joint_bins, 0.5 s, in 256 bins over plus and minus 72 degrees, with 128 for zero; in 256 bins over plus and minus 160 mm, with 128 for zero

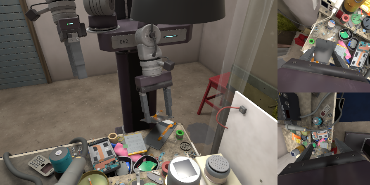R joints 25 12 130 26 24 27, 392 -291 270, 32 5 -95, -91 -25 -32, 88. L joints -41 56 97 -46 20 -86, 447 -61 101, 32 5 -95, 18 -98 2, 72. Torso joints 716. Camera 909 -226 504, -83 18 -53, 24 97 -4

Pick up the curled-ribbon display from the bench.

116 136 129 96 120 108 197 130 143 119 113 124 138 144 128
